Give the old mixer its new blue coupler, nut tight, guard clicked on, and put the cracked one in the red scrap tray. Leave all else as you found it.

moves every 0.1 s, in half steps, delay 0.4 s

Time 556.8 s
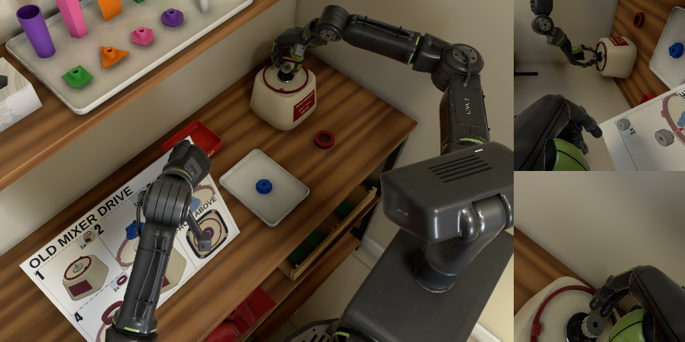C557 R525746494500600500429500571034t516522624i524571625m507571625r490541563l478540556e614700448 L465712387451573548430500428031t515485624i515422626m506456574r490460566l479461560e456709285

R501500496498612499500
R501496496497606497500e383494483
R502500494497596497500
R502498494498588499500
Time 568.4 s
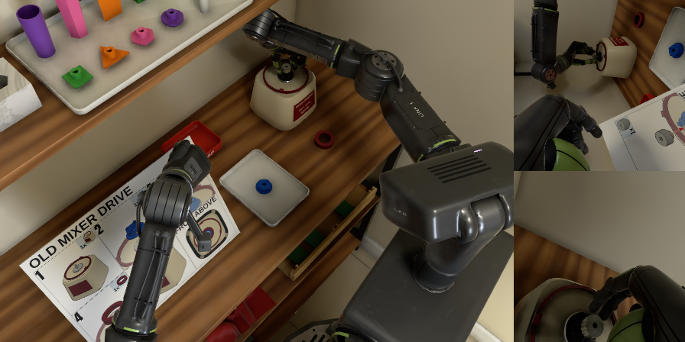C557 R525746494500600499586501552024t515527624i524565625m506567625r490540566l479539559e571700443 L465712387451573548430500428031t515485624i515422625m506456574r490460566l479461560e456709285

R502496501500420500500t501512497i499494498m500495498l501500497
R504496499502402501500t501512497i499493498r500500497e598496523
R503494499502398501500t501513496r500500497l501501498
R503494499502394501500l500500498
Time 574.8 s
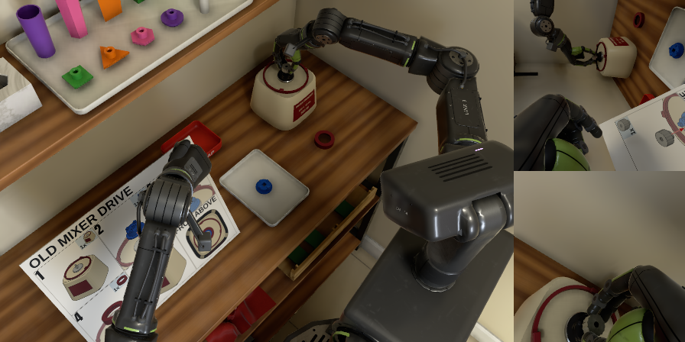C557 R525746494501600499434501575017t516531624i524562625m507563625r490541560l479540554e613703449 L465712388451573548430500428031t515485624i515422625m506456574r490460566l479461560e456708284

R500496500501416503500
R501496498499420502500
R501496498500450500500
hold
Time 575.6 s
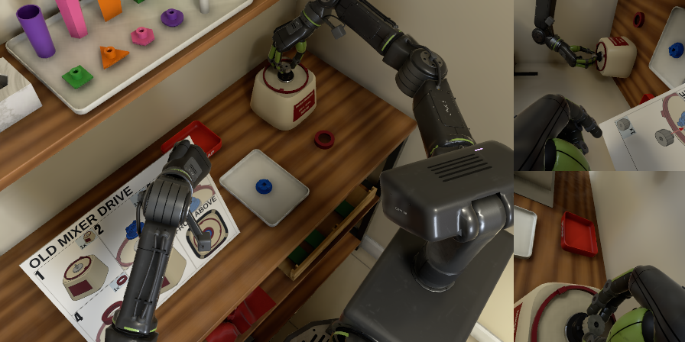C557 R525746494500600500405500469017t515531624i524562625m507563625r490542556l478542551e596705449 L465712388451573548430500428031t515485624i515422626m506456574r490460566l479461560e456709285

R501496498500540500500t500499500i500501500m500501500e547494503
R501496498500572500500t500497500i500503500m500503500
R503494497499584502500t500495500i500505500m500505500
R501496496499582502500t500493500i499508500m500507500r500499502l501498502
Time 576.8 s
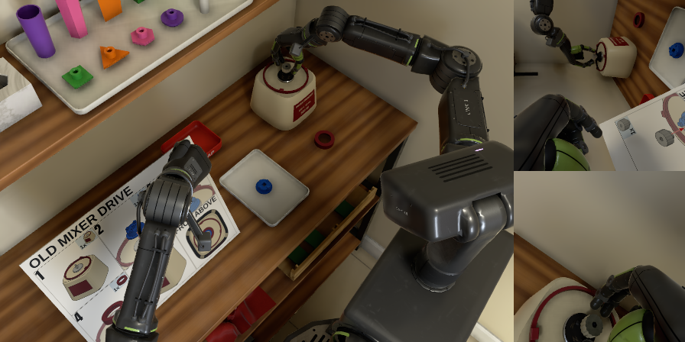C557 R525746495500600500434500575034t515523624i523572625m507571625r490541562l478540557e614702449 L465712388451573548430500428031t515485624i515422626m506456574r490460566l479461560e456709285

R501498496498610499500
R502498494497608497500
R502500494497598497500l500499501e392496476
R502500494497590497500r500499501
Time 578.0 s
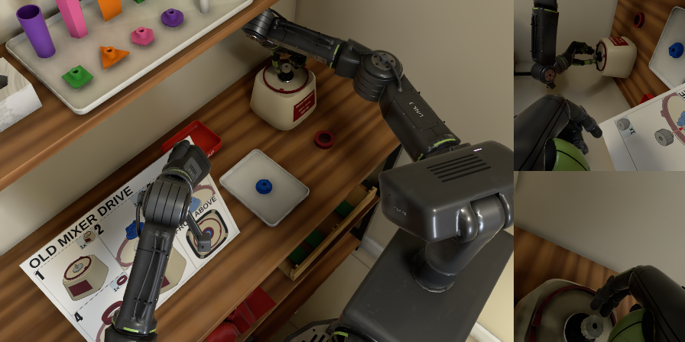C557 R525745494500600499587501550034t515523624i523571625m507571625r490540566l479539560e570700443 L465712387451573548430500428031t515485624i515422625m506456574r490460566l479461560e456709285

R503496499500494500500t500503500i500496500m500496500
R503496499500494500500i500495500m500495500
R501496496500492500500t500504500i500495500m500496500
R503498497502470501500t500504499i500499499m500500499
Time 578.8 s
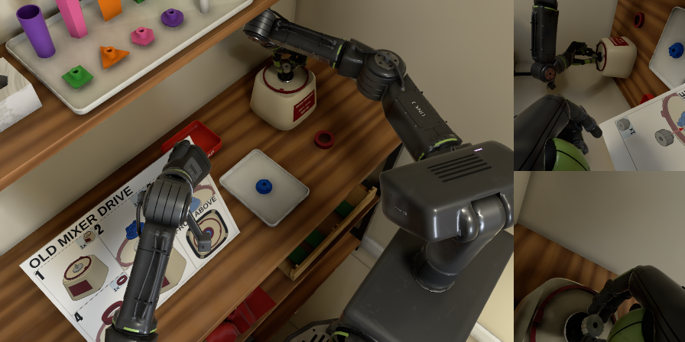C557 R525745494500600499581500558020t515529625i524564626m507563625r490540566l479539560e572700444 L465712387451573548430500428031t515485624i515422625m506456574r490460566l479461560e456709285

R503494499502394501500t500515496
R500494500502394501500t500514496r500500497l500500498
R501494498501396503500r500501497l500500498e571502495 Le499502502
R501494498501400503500
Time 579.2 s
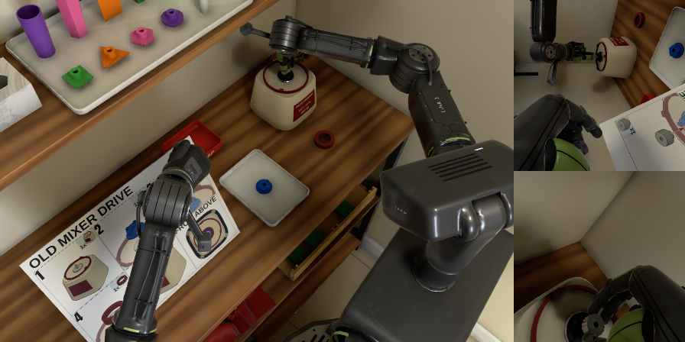C557 R525746494500600500525500597017t516531624i524563625m506561624r490540563l479539557e591700449 L465711387451573548430500428031t515485624i515422626m506456574r490460566l479461560e456709285

R501494498502408501500r500501497l500501498
R501494498502416501500
R501494498501418503500
R501494498501420503500t499514496r500501498l500501498
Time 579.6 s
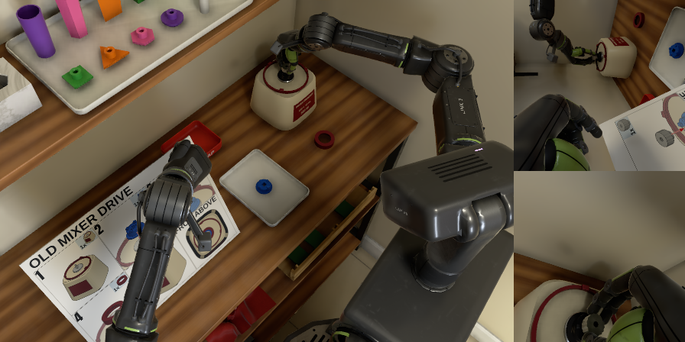C557 R525746494500600499449501586016t516531624i524563625m506561624r490540560l479540554e610702449 L465712388451573548430500428031t515485624i515422626m506456574r490460566l479461560e456709285

R501494498499418502500
R499496497500416500500
R499496497502416501500i498490497r500502499
R499496496502434501500
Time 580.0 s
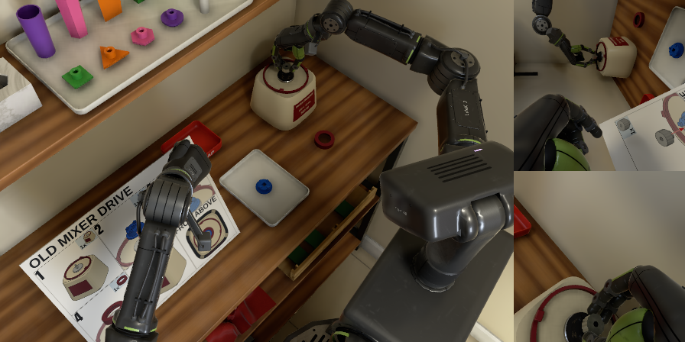C557 R525746494500600500407500537016t516531624i524564625m506562624r490541558l478540552e614704449 L465712388451573548430500428031t515485624i515422625m506456574r490460566l479461560e456709285

R499496496500468500500
R501496496500492500500
hold
R501496496t500513496i499492497m500495498
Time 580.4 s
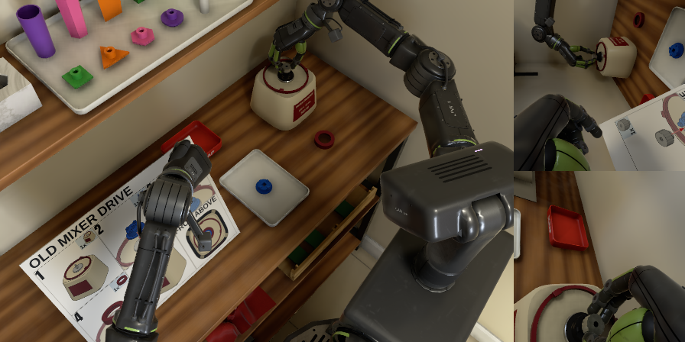C557 R525746494500600500403500477016t515531624i524563625m506562625r490542556l478541551e601706449 L465712387451573548430500428031t515485624i515422625m506456574r490460566l479461560e456709285

hold
Rt500512496
R499494496t500513495i499491497
Rt500514495
hold
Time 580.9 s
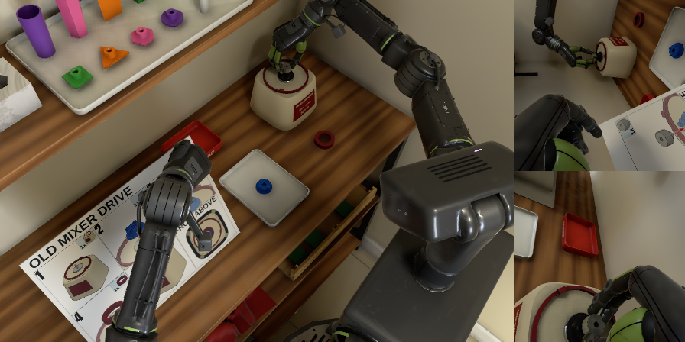C557 R525746494500600499405500469017t515531624i524563625m506562625r490543556l478541551e596705449 L465712388451573548430500428031t515485624i515422625m506456574r490460566l479461560e456709285

hold
R499494496500502500500t500507498i499496499m500497499e498492499
R499494496500510500500t500499500i499500500m500499500
R501494496500540500500t500498500i500502500m500502500
R501494496500570500500t500497500i500504500m500504500
R503496497500582500500t500495500i500507500m500508500r500499502l500499501
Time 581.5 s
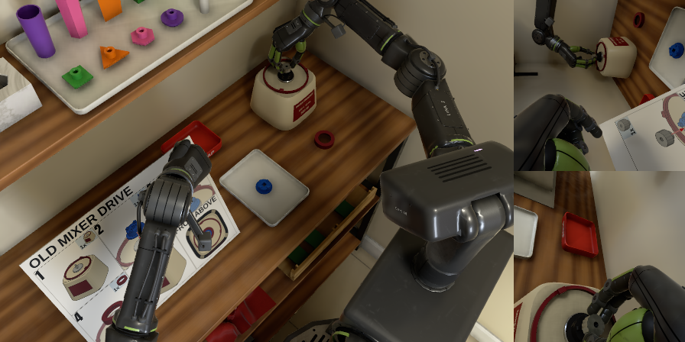C557 R525746494500600499405500469016t515531624i524563625m506562625r490543556l478541551e596705449 L465712388451573548430500428031t515485624i515422625m506456574r490460566l479461560e456709285

R501498496499582502500t501494500m500507500r500498506l501498505
R499496496499582502500t501496500r500499504l501498505
R499496496497582501500r500497504l501498504e514482496
R499498497497584501500i500501500r500499505l500500504
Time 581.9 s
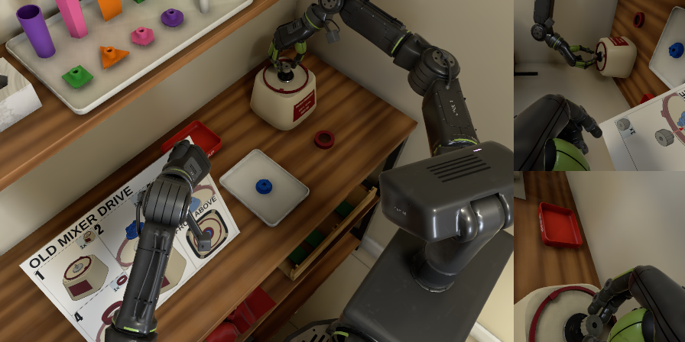C557 R525745495500600500400500498022t514528624i524565625m506563625r490543556l478541551e606705449 L465712388451573548430500428031t515485624i515422625m506456574r490460566l479461560e456709285

R499498497498588499500
R499498496498594499500l500501503
R501498496498602499500r500500502
R501498496498606499500
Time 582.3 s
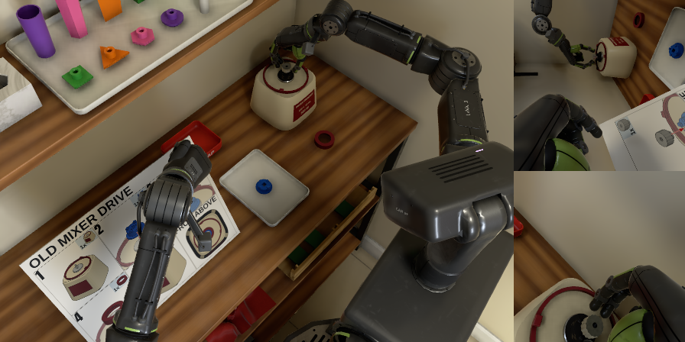C557 R525745494500600499418500557033t515523624i524570625m506570625r490541561l479539556e614702449 L465712387451573548430500428031t515485624i515422625m506456574r490460566l479461560e456709285

R501498498499610497500
R501500498499610497500
R502500494499608497500
R502500492496600499500e392494476
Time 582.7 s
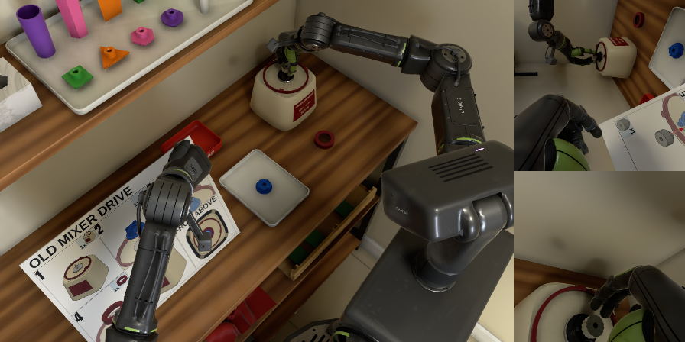C557 R525745494499600499474501597034t515522624i524571625m506570625r490540565l478539559e607701449 L465712387451573547430500428031t515485624i515422625m506456574r490460566l479461560e456709285

R502498494496590499500
R502496494499566497500
R502498494498530499500
hold
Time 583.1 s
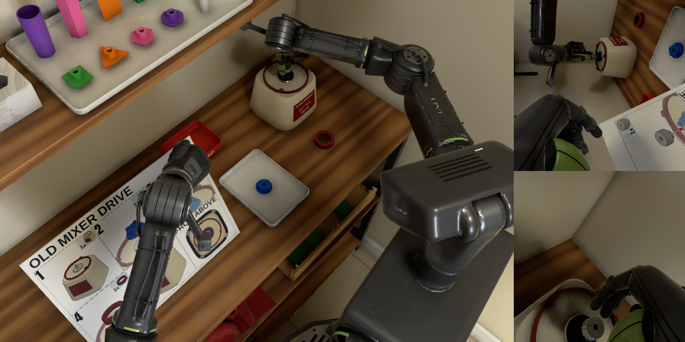C557 R525745495499600501554500584034t515522624i524571625m506570625r490540566l478539560e585701448 L465712388451573547430500428031t515485624i515422625m506456574r490460566l479461560e456709285

hold
hold
R501498496
Rt500505500i500495500m500496500
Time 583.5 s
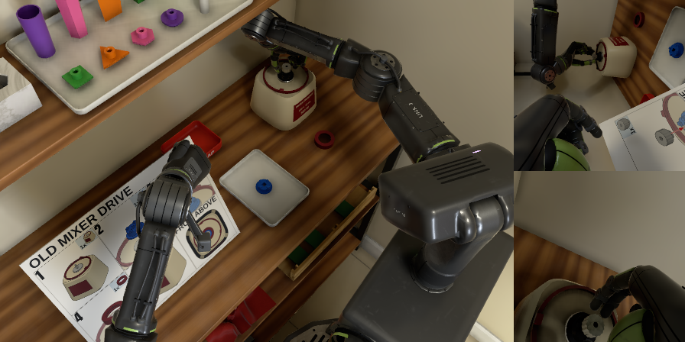C557 R525745494499600500587501550034t515522624i524571625m506570625r490540566l478539560e570700443 L465712387451573548430500428031t515485624i515422625m506456574r490460566l479461560e456709285

R501498496501498498500t500510500i500490500
R501498496500496500500i500496500
R501498496500494500500t500503500i500495500m500496500
R503498497500494500500t500497500i500499500
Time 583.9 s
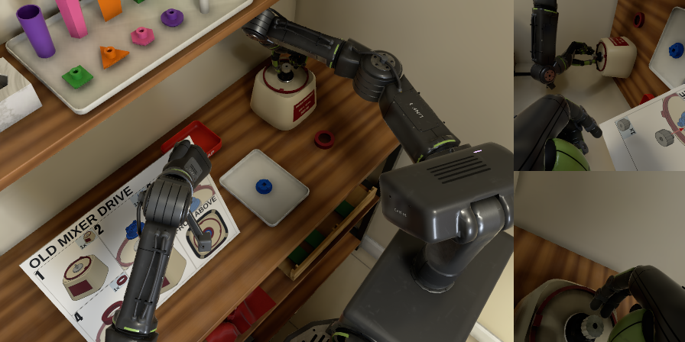C557 R525745494499600499587501550033t515522624i524571625m506570625r490540566l478539560e570700443 L465712387451573548430500428031t515485624i515422626m506456574r490460566l479461560e456709285

R503498497502492501500i499500500m500496501
R503496499502484501500t500503499i500499499m500501500
R501496498500452500500t500509498i499496499m500499499r500501498l501500498
R501496498500420500500t501512498i500495499m500498498r500500497
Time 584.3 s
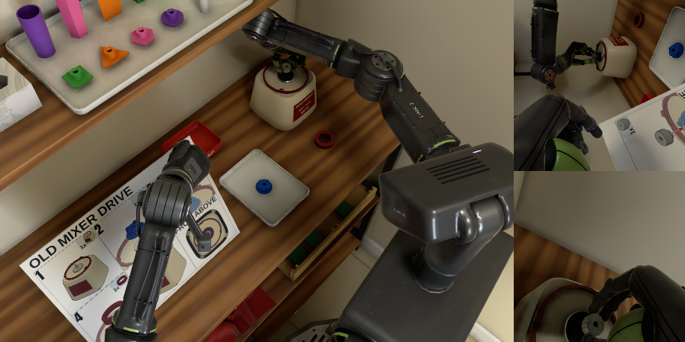C557 R525745494500600499585501553021t515530624i524565625m506566625r490540566l478539560e570700443 L465712387451573548430500428031t515485624i515422625m506456574r490460566l479461560e456709285

R503496499502402501500t500508498m500498499l501500497e602498522
R504496499502396501500t500508498i499495499m500497499r500500497
R503496499501394503500t500510497i499495498r500500497l500500498
R503496499501394503500t500512497i499494498m500496499r500500497l500500498
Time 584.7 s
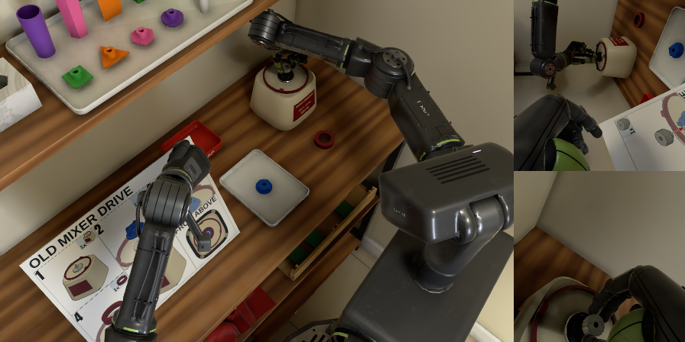C557 R525745494500600499568500574019t516530624i524564625m506564625r490540565l479539559e577701445 L465712387451573548430500428031t515485624i515422626m506456574r490460566l479461560e456709285

R501496498502396501500t500514496i499493498m500496498r500500497l500500498e577502495
R500496500502398501500t500515496i499492498m500495498r500500497l500501498
R500494500501404503500l500501498
R500494500501412503500t500515495i499491497m500494498r500501498l500501498
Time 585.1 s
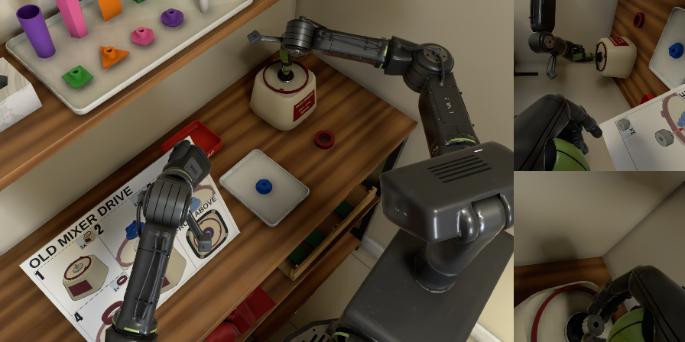C557 R525746494500600500505500600018t516530624i523563625m506563624r490540562l479540556e599701449 L465712387451573548430500428031t515485624i515422625m506456574r490460566l479461560e456709285

R500494500501418503500l500501498
R500494500501418503500
R498494499501418503500r499501499
R498494499502418501500
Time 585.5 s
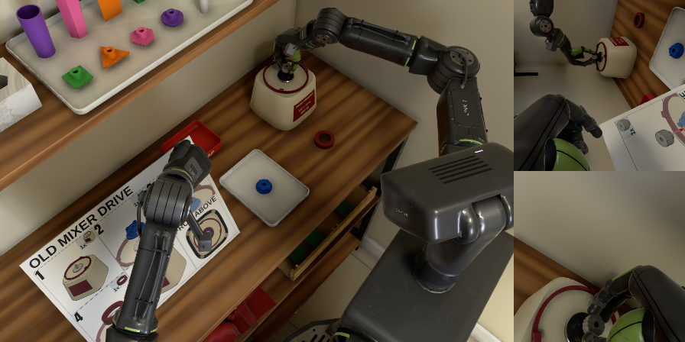C557 R525746494501600499428501570017t516531624i524563625m506563624r491540558l479540553e613702449 L465711387451573548430500428031t515485624i515422625m506456574r490460566l479461560e456709285

R499492497502416501500e424496507
R499490497499420502500r500501499
R499490497499450502500
hold
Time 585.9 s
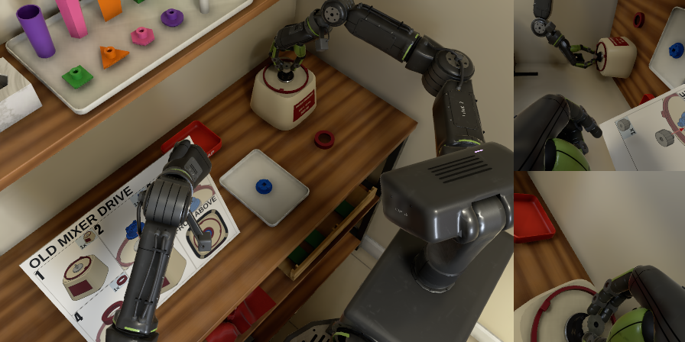C557 R525746494501600500401501515017t516531624i524562625m506563624r490541557l478541552e611705449 L465712388451573548430500428031t515485624i515422625m506456574r490460566l479461560e456709285

hold
hold
R499494496499502502500t500512497i499494498m500496498r500501500
R499496496500510500500t500504499i500498499m500498499r500501500
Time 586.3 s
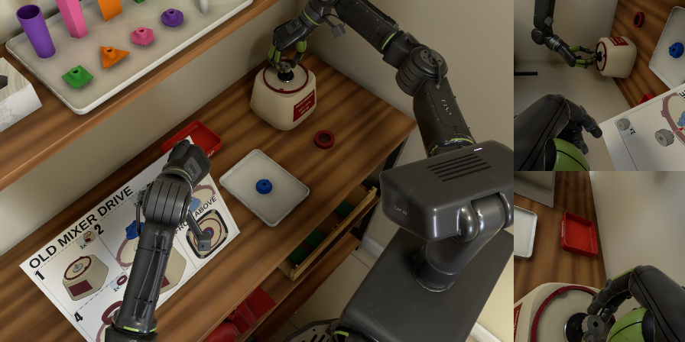C557 R525745494500600500405500469017t516531624i524562625m506563625r490542556l478541551e596704449 L465712388451573547430500428031t515485624i515422625m506456574r490460566l479461560e456709285

R499496497500540500500t500499500i500501500m500501500r500499500
R499496497500572500500t500497500i500503500m500503500r500499500
R501496496500584500500t500496499i500506500m500506500
R501498496499584502500t500494500i499508500m500506500r500499502l500499501
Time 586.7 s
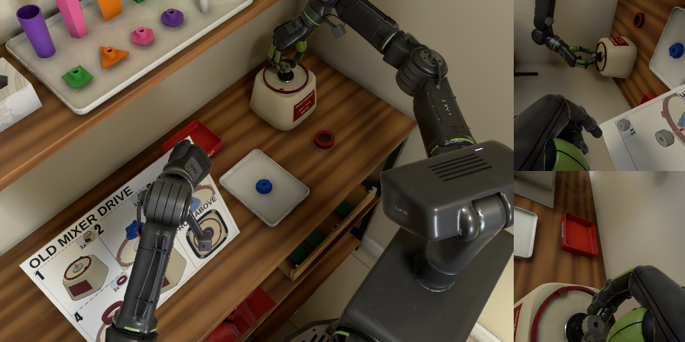C557 R525745494500600499404499471017t516531624i524562625m506563625r490543556l478541551e596704449 L465712388451573548430500428031t515485624i515422626m506456574r490460566l479461560e456709285

R499498496499584502500i499506500r500499506l501498506
R499498496497584501500m500502501r500499505e515486499
R499496496497584501500l500499503
R501498496498586499500r500500502l500500502
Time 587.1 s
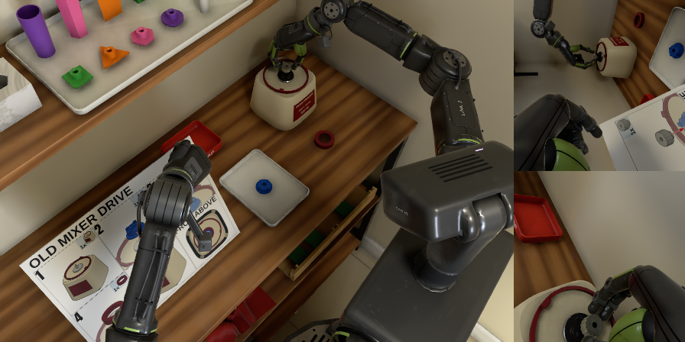C557 R525745494500600500403500522026t515527624i524567625m506568625r490542556l478541551e609704449 L465711387451573548430500428031t515485624i515422625m506456574r490460566l479461560e456709284

R501498496498596499500r500500502l500500502
R501498498498602499500
R499498497498606499500r500500502l500500502
R501498498498610499500r500500502e402492498
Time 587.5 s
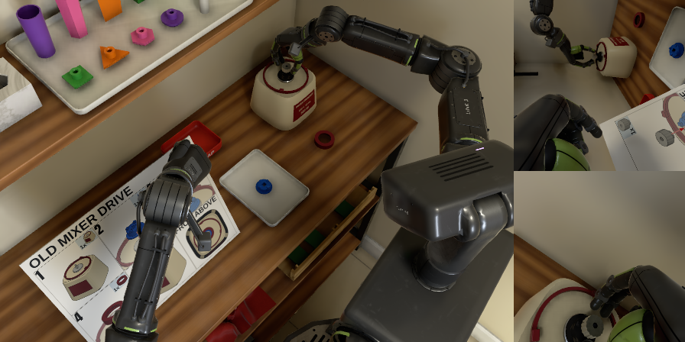C557 R525745494500600499435500576034t515523624i523571625m506571625r490541562l478539557e614702449 L465712387451573548430500428031t515485624i515422626m506456574r490460566l479461560e456709284

R501500496499612497500
R502498494497608497500r500500501
R500498494496596499500
R502500494496588499500
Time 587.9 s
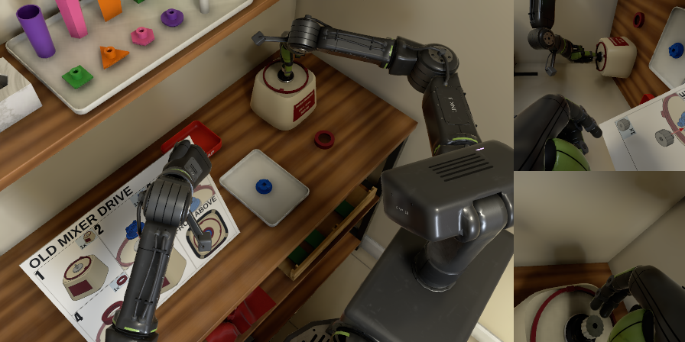C557 R525745494499600499507501600034t515522624i523571625m506571626r490540564l478539559e602701449 L465712387451573548430500428031t515485624i515422626m506456574r490460566l479461560e456709284

R504500495499562497500
R502498494499526497500
R504498495
R504498495500500500500
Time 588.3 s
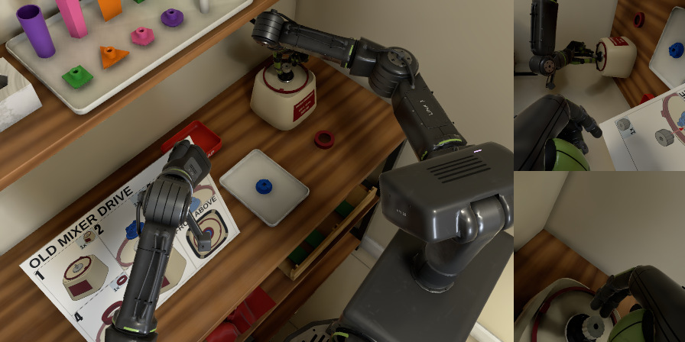C557 R525745495499600500569501572034t515522624i523572625m506571626r490540566l478539560e579701446 L465712387451573548430500428031t515485624i515422625m506456574r490460566l479461560e456709285

hold
R501498498
hold
Rt500506501i500494501m500495500
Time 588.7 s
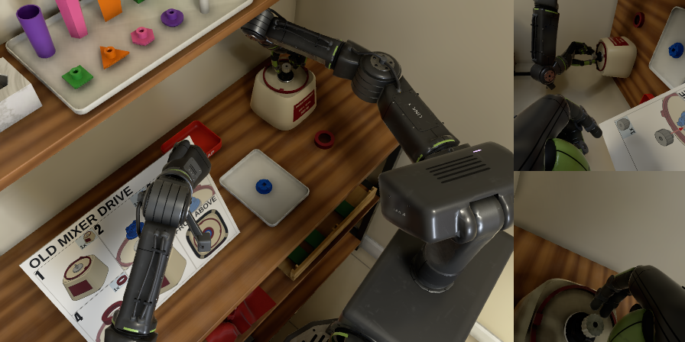C557 R525745494500600499586500550034t515522624i523572625m506571626r490540566l478539560e570701443 L465712387451573548430500428031t515485624i515422625m506456574r490460566l479461560e456709285

R501496496500498500500t500510501i500490501
R503496497500496500500t500505500i500493500m500494500
R503498497500494500500t500503499
R501498496502494501500t500507498i500497499m500496499l501500499
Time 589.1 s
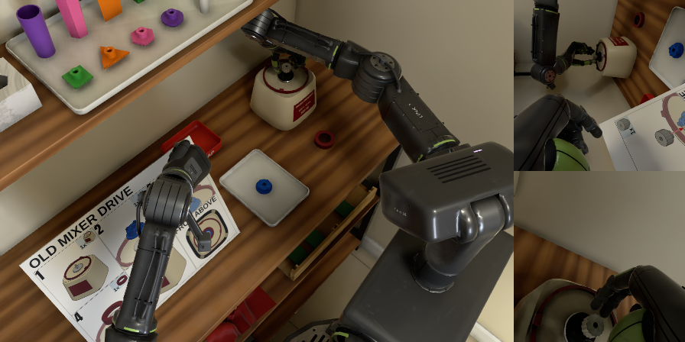C557 R525745494500600499586500550034t515523624i523571625m506571626r490540566l478539560e569701443 L465712387451573548430500428031t515485624i515422625m506456574r490460566l479461560e456709285

R501498498502492501500t501514496i499494498m500494497r500500497l501500497
R503496499500480500500t501518495i499491498m500493497e517496507
R503496499500448500500i499490497r500500497
R503496499501418503500r500500497l501500498e586492526
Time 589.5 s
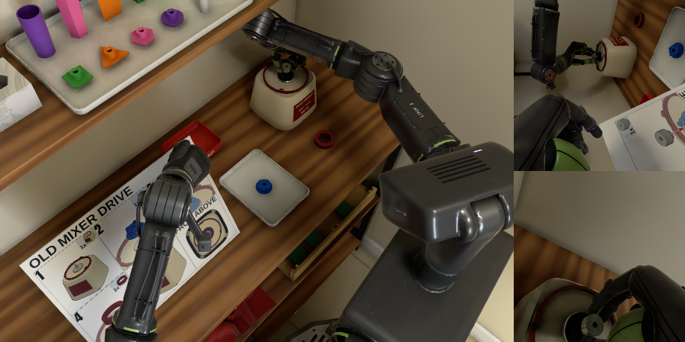C557 R525745494500600500585500553021t515529625i524564625m506564626r490540566l478539560e570701443 L465712387451573548430500428031t515485624i515422625m506456574r490460566l479461560e456709285

R503496499501402503500t502514496i499491498l501500498
R503494499502396501500t503516495r500500497l500500498
R500494500502394501500t503515495r500500497l500500498
R498496499502392501500t502514496i498492497m499496498l500500498
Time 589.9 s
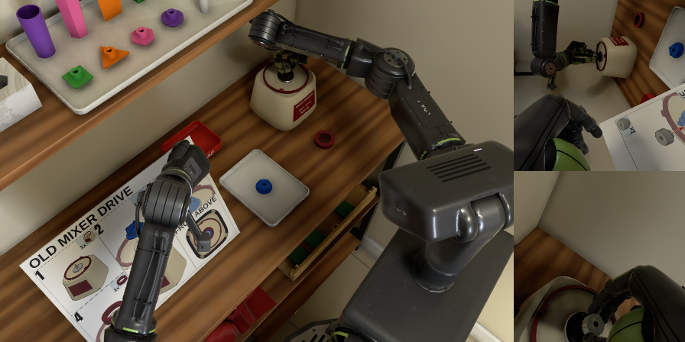C557 R525745494500600500566500575017t514531624i524563625m507562625r490540562l479539557e577701446 L465712387451573548430500428031t515485624i515422625m506456574r490460566l479461560e456709284

R499494497502394501500t502512497i499493498m499497499r499501497l500501498e579504496
R499494497501398503500t501511497i499494498l500501498
R499494497501406503500i499493498m500497499
R499494497501414503500r500501499l500501499
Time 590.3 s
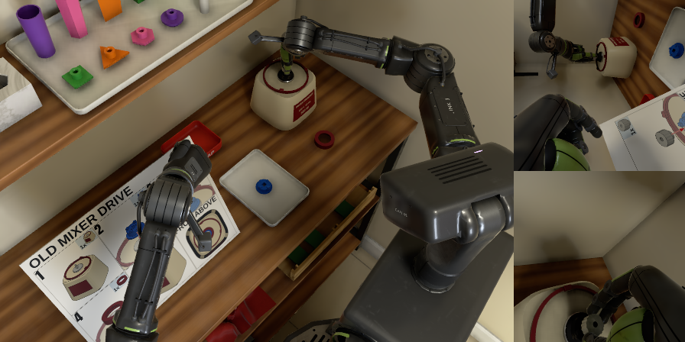C557 R525746494500600499494501600017t515531624i524563626m507562624r491540559l479539554e599701449 L465711387451573548430500428031t515485624i515422626m506456574r490460566l479461560e456709285

R499494497502416501500t501510497r500502499
R499494497502418501500
R499494496501418503500
R499494496501418503500
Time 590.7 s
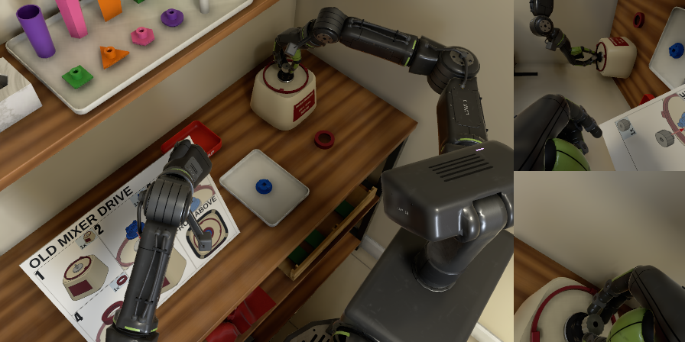C557 R525746494501600499428501569017t515531624i524564626m506562625r490541557l479540552e613703449 L465712388451573548430500428031t515485624i515422626m506456574r490460566l479461560e456709285

R499492496502416501500e425496505
R499490496502422501500
R500490494502452501500t501512497l500501499
hold
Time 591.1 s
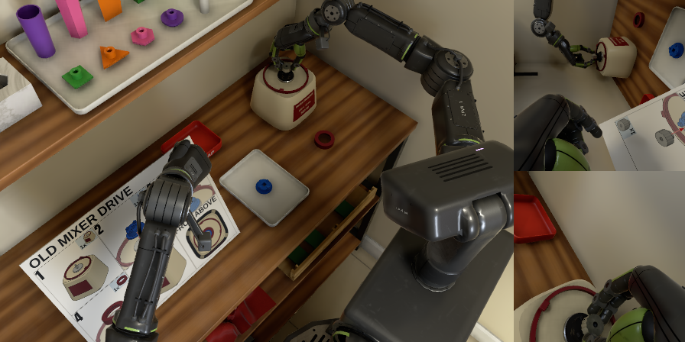C557 R525746495500600499401500514017t515531624i524563626m506562625r490543556l478541551e610705449 L465712388451573548430500428031t515485624i515422625m506456574r490460566l479461560e456709284

hold
hold
R500494494t501508498i499495499m500499500
R500498494500510500500t500502500i500498500
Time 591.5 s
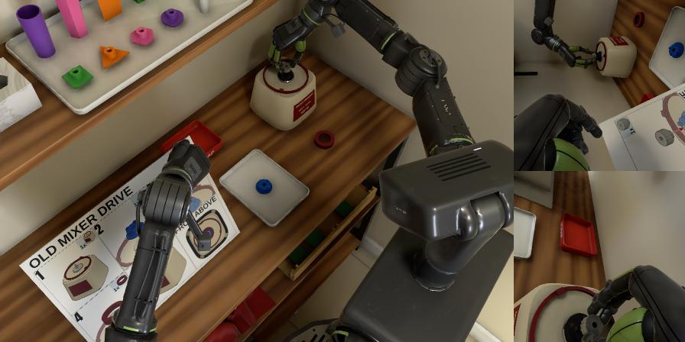C557 R525745495500600499405499469017t516530624i524563626m506561624r490543556l478542551e596704449 L465712388451573547430500428031t515485624i515422626m506456574r490460566l479461560e456709284

R501498496500540500500t500499500i500501500m500501500
R501496496500570500500t501497500i500504500m500503500
R501496496500584500500t501496500i500507500m500506500l500500501
R501498496500586500500t501493499i500508499m500508500r500499502l500499501
